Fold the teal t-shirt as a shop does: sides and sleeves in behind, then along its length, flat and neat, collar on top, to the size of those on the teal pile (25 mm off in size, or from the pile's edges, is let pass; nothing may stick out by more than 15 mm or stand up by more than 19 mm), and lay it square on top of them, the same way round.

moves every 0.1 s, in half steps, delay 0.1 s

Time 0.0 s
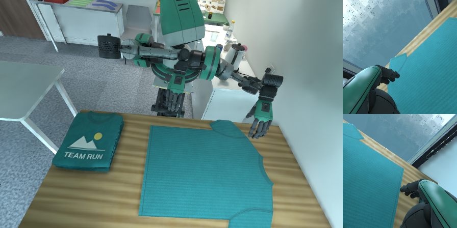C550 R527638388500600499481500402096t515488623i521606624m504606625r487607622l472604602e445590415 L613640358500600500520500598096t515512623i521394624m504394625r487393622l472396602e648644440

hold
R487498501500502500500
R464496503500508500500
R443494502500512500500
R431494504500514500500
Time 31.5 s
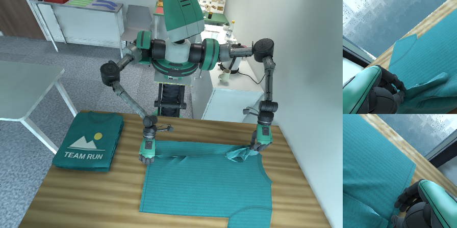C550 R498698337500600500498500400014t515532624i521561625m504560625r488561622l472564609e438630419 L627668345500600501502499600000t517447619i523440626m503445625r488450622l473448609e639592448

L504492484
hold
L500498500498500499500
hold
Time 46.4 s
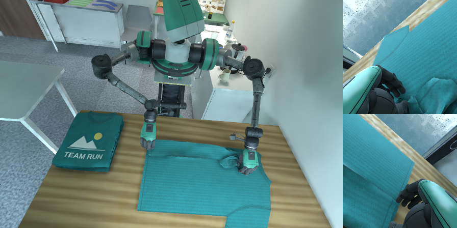C550 R498688355500600501498501400040t515520624i521574625m504574625r488575622l473577609e427624425 L619699329500600500501500600007t516462622i521441624m504439625r488441622l473439610e626607425

L500500506r500505500l500506500
Lt500498501i500503501m500504501r500506500l500506500
L500500504t500496500i500503500m500504500r500506500l500506500
Lt500495500i500504500m500505500r500506500l500506500
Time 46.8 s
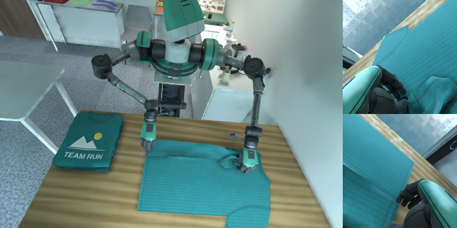C550 R498688355500600501498501400040t515520624i521574625m504574625r488575622l473577609e427624425 L618699330500600500501500600006t515463625i521442625m504442625r488447622l472445610e626606426

Lt500495500i500505500m500506500r500505500
L500498500t500495500m500505500
Lt500495500i500505500m500505500
Lt499494500i500506499m500506500
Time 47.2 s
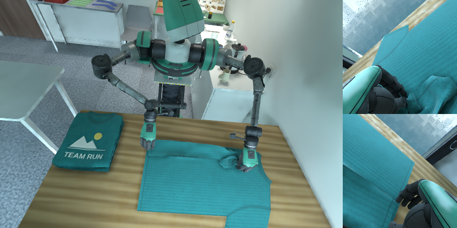C550 R498688355500600501498501400040t515520624i521574625m504574625r488575622l473577609e427624425 L619699330500600500501500600000t516459625i521447626m504448626r488453622l472451610e626606426

Li500506498
Lt502478491i499512495m500507496
Lt505458478i497522489m501513492
Lt508448466i496529484m502516490
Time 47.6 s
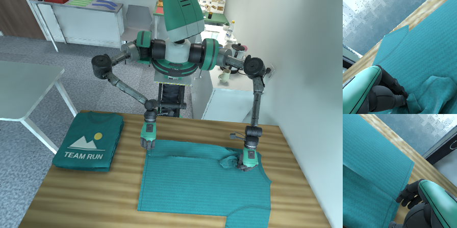C550 R498688355500600501498501400040t515520624i521574625m504574625r488575622l473577609e427624425 L619699330500600500501500600000t515455625i522449626m504453625r488453622l472451610e626606426

Lt508453468
L500498500t508456470m501513492
L502490501
L503482499
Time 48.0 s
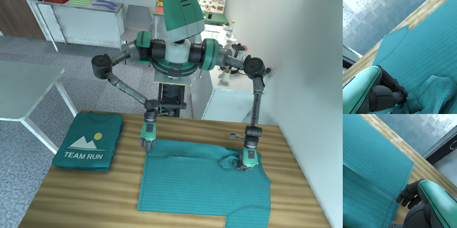C550 R498688355500600501498501400040t515520624i521574625m504574625r488575622l473577609e427624425 L619699330500600500501500600000t514448623i522449626m504454625r488453622l472451610e626606426

L504474500
L504468500
L504464500
L507462499
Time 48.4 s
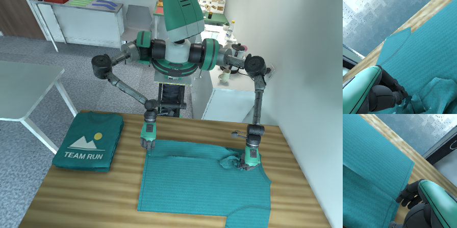C550 R498688355500600501498501400040t515520624i521574625m504574625r488575622l473577609e427624425 L619693330500600500501500600000t514447622i522449626m504454624r488453622l472451610e628603428

L508462501
L508462501t501510502i499501499m500495501r500496500l500496500
L506464502
L507466503
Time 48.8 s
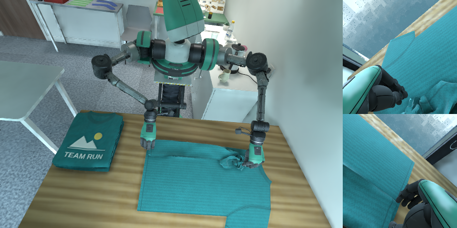C550 R498688355500600501498501400040t515520624i521574625m504574625r488575622l473577609e427624425 L621686330500600500502500600000t514450623i522446627m504454624r488451622l472449610e630601430

L507470503t501494496i499509497m500499500
L506476502t502485492i498514495m500501499
L504486502t501489494i499512496m499500500
L502494501t500497498i499507498m499498501
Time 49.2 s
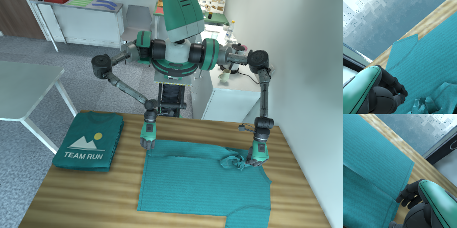C550 R498688355500600501498501400040t515520624i521574625m504574625r488575622l473577609e427624425 L622680330500600500502500600000t515451622i523447626m504454623r488449622l472447610e631599432

Lt499505500i499502499m499496502
hold
Lt499503500
L498502499t499503501i500502500
